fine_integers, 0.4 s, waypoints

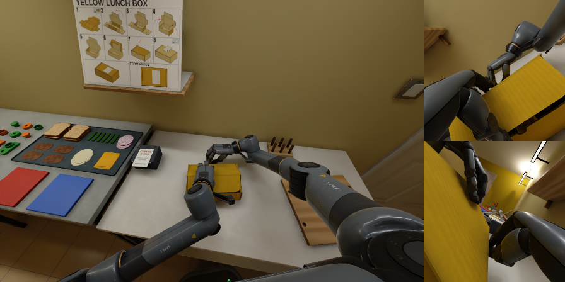R 588 -75 869, -10 59 -80, 18 80 57, 0, tips 17 40 123, 24 52 125, 6 50 124, -13 52 121. L 453 -53 930, 24 -8 -97, -96 13 -25, 96, tips 17 14 121, 29 -105 124, 6 -107 125, -18 -107 121. Base. Camera 129 -12 1508, 68 -10 -72, -15 -99 0
58760,-7480,86913,-2107,-28388,-9193,0,1655,4043,12298,2389,5166,12453,560,5015,12413,-1300,5188,12094,45345,-5253,93007,-19599,22616,-3356,9600,1683,1383,12129,2893,-10479,12391,560,-10705,12461,-1795,-10667,12132,0,0,0

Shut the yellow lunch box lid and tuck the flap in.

58792,-7401,86973,-2105,-28415,-9063,0,1762,4303,12271,2383,4963,12384,560,5018,12353,-1343,5206,12094,47125,-5524,93807,-19378,22404,-3748,9600,1676,1033,12225,2909,-10584,12369,560,-10716,12461,-1768,-10668,12133,-1,0,5
